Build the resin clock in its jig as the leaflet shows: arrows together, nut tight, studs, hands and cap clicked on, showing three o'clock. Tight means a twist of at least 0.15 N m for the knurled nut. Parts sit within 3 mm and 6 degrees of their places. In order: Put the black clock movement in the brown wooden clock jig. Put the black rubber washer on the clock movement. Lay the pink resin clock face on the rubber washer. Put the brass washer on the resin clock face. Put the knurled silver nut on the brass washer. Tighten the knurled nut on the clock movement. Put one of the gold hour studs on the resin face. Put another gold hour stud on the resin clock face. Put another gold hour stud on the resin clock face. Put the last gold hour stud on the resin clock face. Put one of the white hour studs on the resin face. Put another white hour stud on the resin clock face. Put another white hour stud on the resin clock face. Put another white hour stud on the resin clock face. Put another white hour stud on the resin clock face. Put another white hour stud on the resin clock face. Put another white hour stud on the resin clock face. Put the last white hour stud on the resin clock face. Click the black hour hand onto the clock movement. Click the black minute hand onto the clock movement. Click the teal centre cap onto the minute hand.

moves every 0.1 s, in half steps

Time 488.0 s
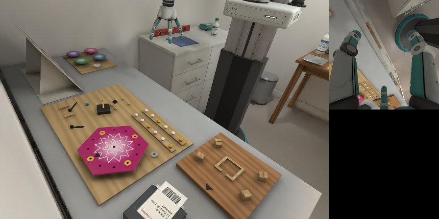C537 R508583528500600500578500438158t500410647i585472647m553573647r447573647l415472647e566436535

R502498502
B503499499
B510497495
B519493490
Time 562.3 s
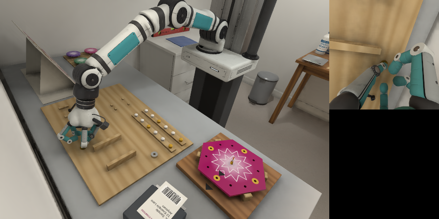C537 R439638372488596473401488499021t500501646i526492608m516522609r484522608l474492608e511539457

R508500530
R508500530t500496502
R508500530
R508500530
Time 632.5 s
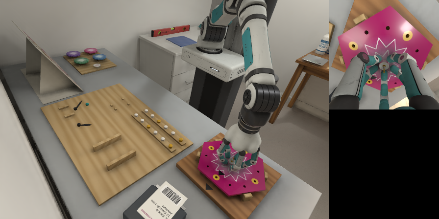C537 R568628355500600500547500412031t500476647i523493647m514519646r486519646l477492647e569517445

R500498504500396500500
R500496502500398500500
R500496502500398500500
R500498502500400500500
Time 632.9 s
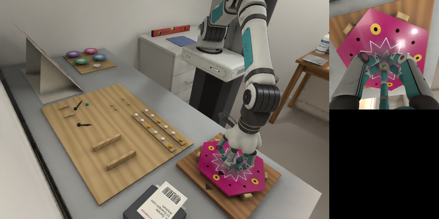C537 R568628355500600500595500468031t500476647i523493647m514519646r486519646l477492647e569517445

R500498504498420500500
R500498504498444500500
R500496504500470500500
hold
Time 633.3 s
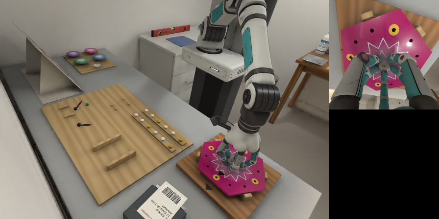C537 R568628355500600500600500503031t500476647i523493647m514519646r486519646l477492647e569516445

R500498502
hold
Rt500502500i498501500m500500501r500499501l502501500
Rt500505500i495502500m498497501r502497501l505502500
Rt500505500i494502500m497496500r503496500l505502500
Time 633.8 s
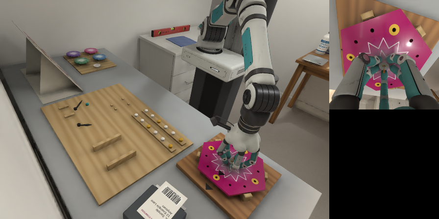C537 R568628355500600500600500503027t500479647i520494647m513518647r487518647l480493647e569517445

Rt500505500i494502500m496495500r504495500l505502500
Rt500505500i494502500m496495500r504495500l505502500
Rt500500499i494502500m497495500r503495500l501500500
Rt500504497i493502496m496495496r504495496l507502496
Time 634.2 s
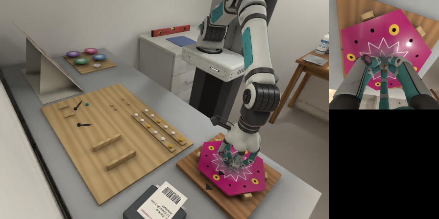C537 R568628355500600500600500503021t500481647i516495649m511515648r489515648l482494648e569517445

Rt500511494i486505491m491488491r509488491l515505491
Rt500517491i479507484m487482485r513482485l523508485
Ri478507485r513481485
R500496502500504500500m487482486
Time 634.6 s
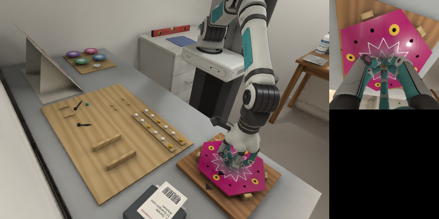C537 R568628355500600500600500503018t500483646i515495646m510514646r490514646l484494646e569517445

R500496502500518500500
R500496502498538500500
R500496502498566500500
R500496504500590500500
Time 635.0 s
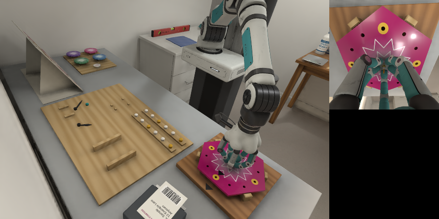C537 R568628355500600500594500466018t500483646i515495646m510514646r490514646l484494646e569516445

R500496502500600500500
R500496502500600500500
R500496504500600500500
R498496504500602500500
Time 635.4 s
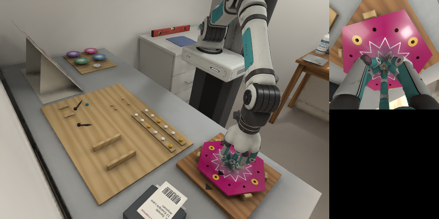C537 R568628355500600500547500412018t500483646i515495646m510514646r490514646l484494646e569517445

R498496504500602500500
R498496502498600500500
R500496502498600500500
R500496504500602498500i480509486m485484486r509479486l522505486
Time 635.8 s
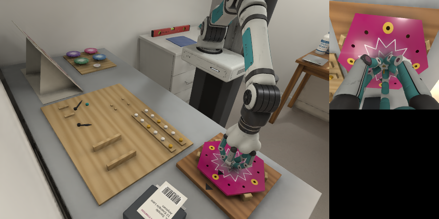C537 R568628354500600500475500403018t500483646i514492646m512512646r494516646l483498646e569517445

R498496504500602498500i481512486r507478486l523502486
R498496504500602500500
R500496504500602500500i481514487m483486487r505477487l523499487
R500496504500602500500
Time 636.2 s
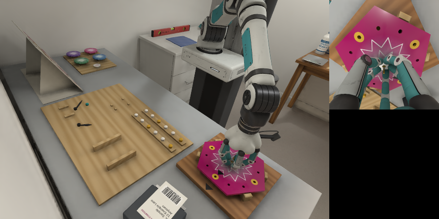C537 R568628354500600500416500446018t500483646i514491646m512511646r494516646l483498646e569517445

R500496504500602500500i482515486m482487487r504476486l524498486
R500496504500598500500i482517486r503475486l524497486
R500496504500578500500
R500496506500556500500i483519486m481489487r501474486l525494486
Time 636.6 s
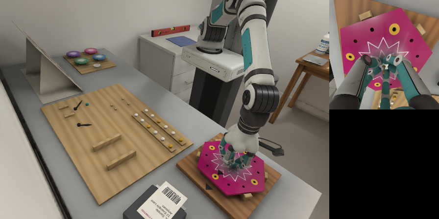C537 R568628354501600500400501505017t500483646i513490646m513510646r495517646l483499646e569517445

R500496506500532502500i484520486m480490488r500473486l525493486
Ri485522486r499472486l525492486
Ri485523486m479491488l526491486
hold
Rt500511494i486515489m486490491r503479489l521496489
R500496504t500504498i495505497m494497497r501493497l507498497
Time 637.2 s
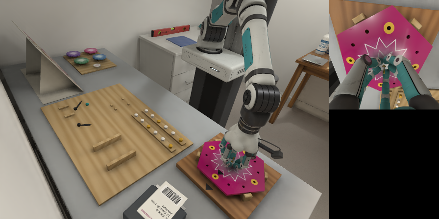C537 R568628354500600500401500514018t500483646i513490646m513510646r495517646l483498646e569517445

Rt500499500i501500500m501500500r499500500l500501500
Rm500501500r499500500l499500500
Rt500499500r498500500
Ri501501500m499501500r498500500l499499500
Rt500497499i502501499m500503499r497502499l497498499
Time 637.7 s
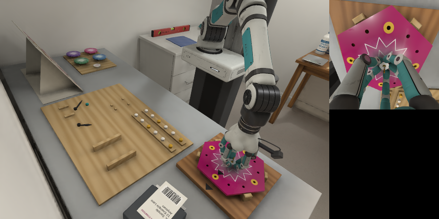C537 R568628354500600500401500515023t500481646i515488647m515512646r494519646l481498646e569517445

Ri504501499m501504499r497502499l496498499
Rt500498500r498502500l497499500
Rm501501500
Ri502500501m500501501r498500501l500499501
R500490502t500499501i502502501m499502501r497499501l500497501
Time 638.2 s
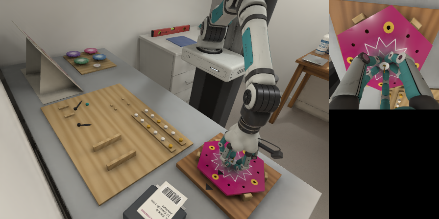C537 R568628355500600500401500515028t500478646i519489646m516515646r491521646l478497646e569517445

R500478504t500499500i502503500r497498500
R500462504t500499500i502503500m498502500r497498500l500498500
R500452504r498499500l500498500
R500456502l500499500
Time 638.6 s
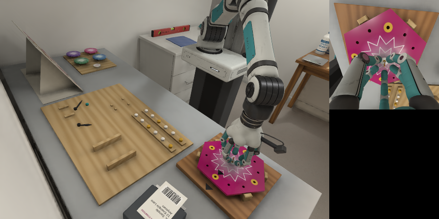C537 R568621355500600500401500515029t500477646i521492646m514518646r487519646l478494647e569514447

R500468502m500501500
hold
R500492502
hold
hold
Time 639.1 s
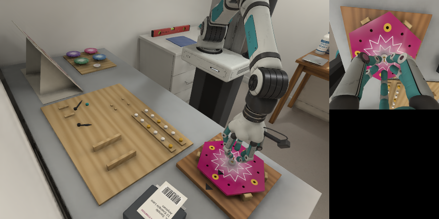C537 R568617355500600500401500515030t500477646i521493646m514518646r487519646l478493647e569512448

Rt500499500i501500501l499499500
Rt500490504i513496504m505508504r494508504l487495504
Rt500469507i545486506m518526507r481525507l457486506
Rt500453504i565479497m526536504r469542503l436479498
Rt500450498i574476480m528539499r468544497l428477482
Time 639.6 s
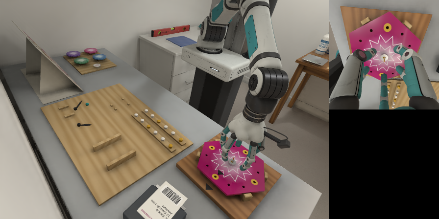C537 R568617355500600500401500515085t500448653i560480653m529540653r470541653l441481653e569512448

Rt500465494m524533494r477532493l452484480
Rt500478494l475492485
Ri510497492l489497492
Rl492498493
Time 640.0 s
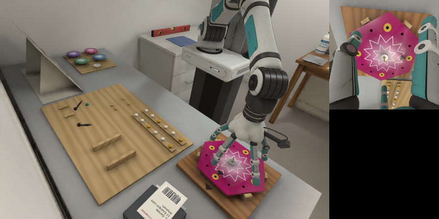C537 R568617355500600500401500515158t500410647i610464632m552572648r448572647l392465634e569512448

Ri503499497m501501499l495498495
Rt500504500m499499499r501499500
Rt500508500m497496499r503496500
Rt500510500m496494500r505493500
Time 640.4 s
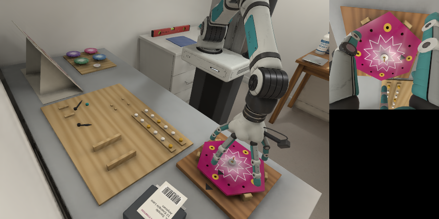C537 R568617355500600500401500515158t500413647i612463629m551570647r449571647l388463629e569512448

Rt500510500m495493500r506492500
Rt500510500m494492500r506492500
Rt500507500m494491500r506492500
Rt500505500m494491500r506491500
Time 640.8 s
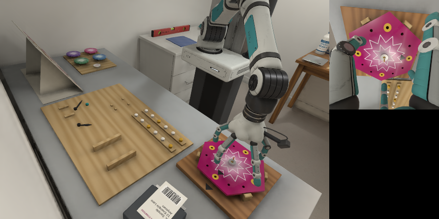C537 R568617355500600500401500515133t500426647i613463629m544560647r456561647l387463629e569512448

Rt500505500m494491500r506491500
Rt500506500m493491500r506491500
Rt500507500m493491500r507491500
Rt500508500m493491500r507491500
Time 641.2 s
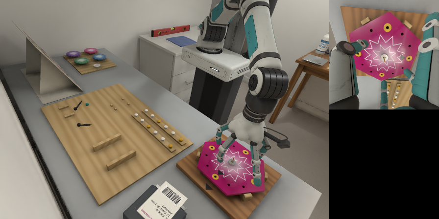C537 R568617355500600500401500515111t500433647i613463629m536550647r464550647l387463629e569512448

Rt500508500m493491500r507491500
Rt500508500m493491500r507491500
Rt500508500m493490499r507490499
Rt500508500m493490495r507490495
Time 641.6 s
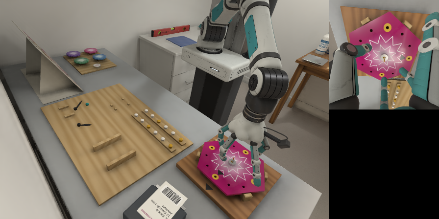C537 R568617355500600500401500515086t500443647i613463629m528539647r472539647l387463629e569512448

Rt500509500m493490491r507490491
Rt500510500m494491488r506491488
Rt500511496m494492490r506492490
Rt500511492m494492494r506492494
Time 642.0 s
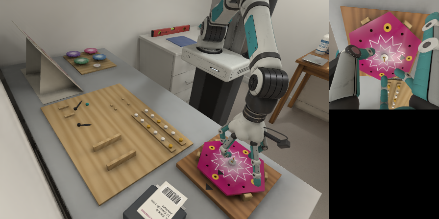C537 R568617355500600500401500515057t500455646i613463629m519526634r481526635l387463629e569512448

Rt500511489m494492498r506492498
Rt500510490m497496500r503495500
Rt500510493m497496500r503496500
Rt500509497m497496500r503496500
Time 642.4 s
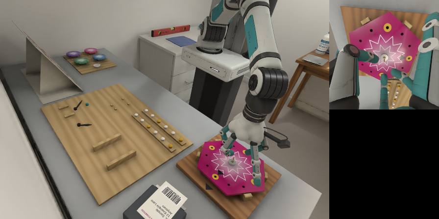C537 R568617355500600500401500515037t500469633i613463629m514520633r486519633l387463629e569512448

Rt500507499
Rt500506500
Rt500505500
Rt500502499m499499499r501499499l500500501
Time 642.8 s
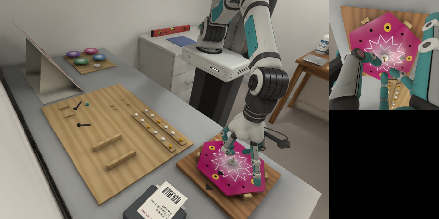C537 R568617355500600500401500515025t500478633i613463629m512516633r488516633l387463629e569512448

Rt500503498i497501503m498497498r502497498l502501502
R500496502t500499500i500500499m500499500r500500499l500500501
R500494502t500501501i500500499m501501501r499501501
R500490504l499500499
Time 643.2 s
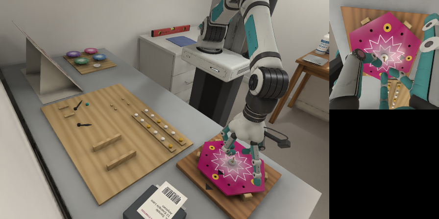C537 R568617354500600500401500515024t500479632i612464630m511515632r489516632l388463629e569512448

R498488504
R498490504i500500501
R496492506500502500500
R494494508i500500501
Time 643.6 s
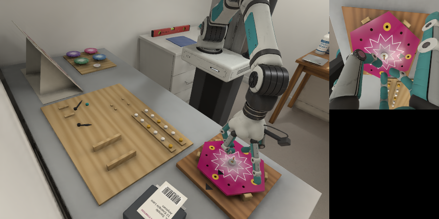C537 R567615355500600500401500516024t500480633i613463629m512516633r488516633l387464629e569512449

R492498508500504500500
R491500511
R489500511500504500500i501500499
R487500513498506500500
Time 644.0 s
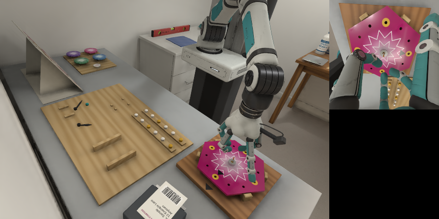C537 R565616357500600500402500519024t500480633i612464630m512516633r488516633l387464629e568510450

R485504515498506500500
R483504517500506500500i502499498
R481504517500508500500
R481504517500508500500
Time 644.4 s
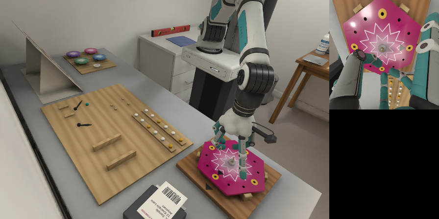C537 R561617360500600500403500524024t500480633i613463629m512516633r488516633l387464629e566509451

R479504517500508500500i500500499
R477506519500510500500
R475506521500510500500i501500499
R477506521500510500500i502499498
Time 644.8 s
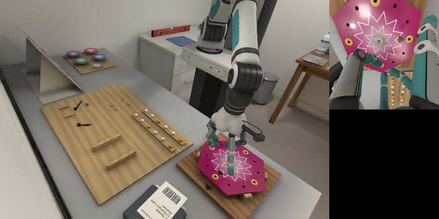C537 R557619363500600500405500530024t500480633i610464632m512516633r488516633l387464629e564507453

R477504519500510500500i502499498
R477506521500510500500i503499497
R475506521500508500500
R477506521500508500500
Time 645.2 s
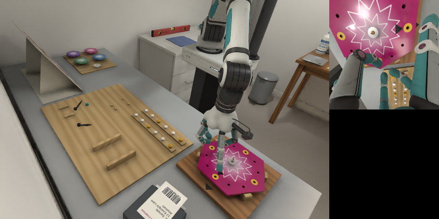C537 R552621367500600500407500537024t500480633i611464631m512516633r488516633l387464629e562506454

R477504519500510500500
R477506519500510500500
R475506519500510500500
R477506521500510500500
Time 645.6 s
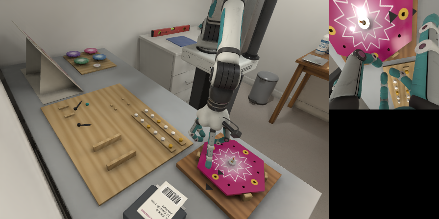C537 R546622371500600500410500544024t500480633i611464631m512516633r488516633l387464629e560504456

R477506521500510500500
R477506521500508500500
R477506521500508500500
R475504519500510500500
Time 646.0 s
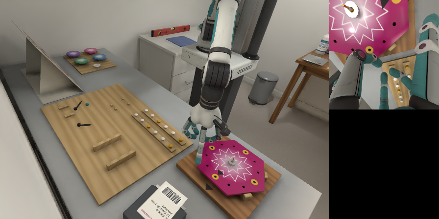C537 R542624375501600500413500550024t500480633i611464631m512516633r488516633l387464629e558503457

R475504519500510502500
R477506521500510502500
R477506521498510500500
R477506519498508500500
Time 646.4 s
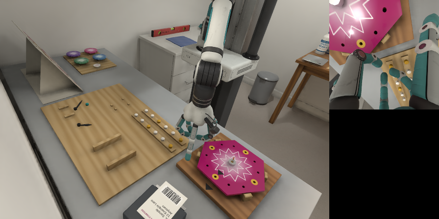C537 R536626379500600500417500556024t500480633i611464631m512516633r488516633l387464629e556502459

R477506519500508500500
R477506519500510500500
R477506519500510500500
R481508519500508500500
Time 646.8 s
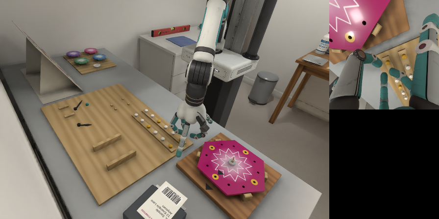C537 R532628382500600500421500561024t500480633i611464631m512516633r488516633l387464629e553502460

R483510517500506500500
R485510513500506500500
R489512511
R492514508500504500500
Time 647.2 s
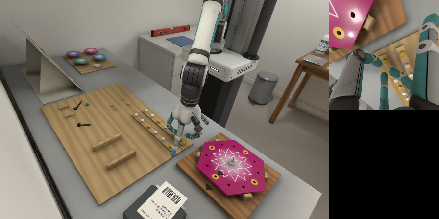C537 R529631385500600500423500564024t500480633i611464631m512516633r488516633l387464629e552502460

R496514506
R496514504
R498514504
R500514504
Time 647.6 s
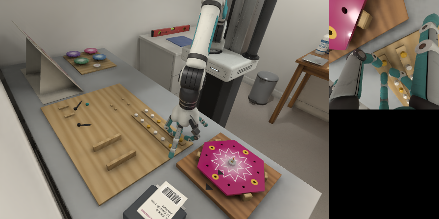C537 R528634385500600500424500565024t500480633i611464631m512516633r488516633l387464629e551504459

R500514502
R500512502
R500510502
R500506502
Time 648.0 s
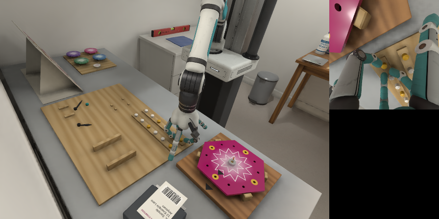C537 R528637385500600500424500565024t500480633i611464631m512516633r488516633l387464629e550505457

R500506502
R500506502
R500506504
R500504504
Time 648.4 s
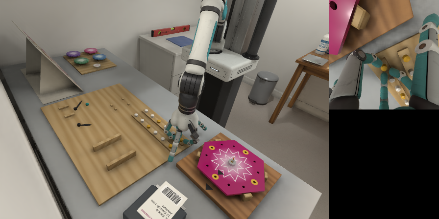C537 R528639385500600500424500565024t500480633i611464631m512516633r488516633l387464629e550506456

hold
R500500502
hold
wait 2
Rt500504500m498497500r502497500
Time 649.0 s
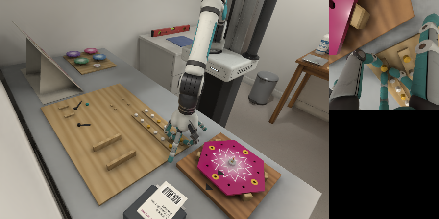C537 R528639385500600500424500565024t500480633i611464631m512516633r488516633l387464629e550506456

Rt500505500m497496500r503496500
Rt500505500m497496500r503496500
Rt500505500m497496500r503496500
Rt500505500m497496500r503496500
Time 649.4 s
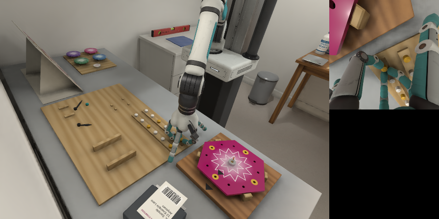C537 R528639385500600500424500565013t500486633i611464631m509512633r491512633l387464629e550506456

Rt500501500m497496500r503495500
Rt500503497i501500499m498498497r502497497l501500501
Rt500508493i499501501m495494493r505494493l504501503
Rt500513489i496501504m493491490r507491490l506502505
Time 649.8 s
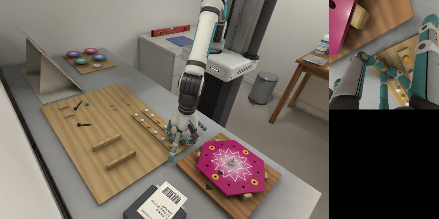C537 R528639385500600500424500565010t500487633i610464632m508510632r492510633l389464630e550506456

Rt500513489i494502505l506502505
Rt500512490i494502505r507491491l506502505
Ri494502504l506502505
Ri495502504l506502504
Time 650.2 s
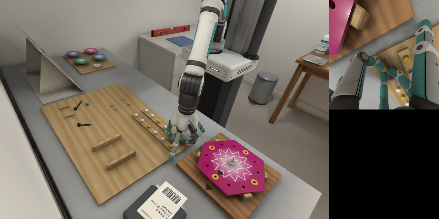C537 R528639385500600500424500565009t500487632i603467638m508510632r492510632l396466636e550506456

Ri496501503l506502504
Ri495501503l506502504
R500492502i499500501l507502504
R500480502l507502504
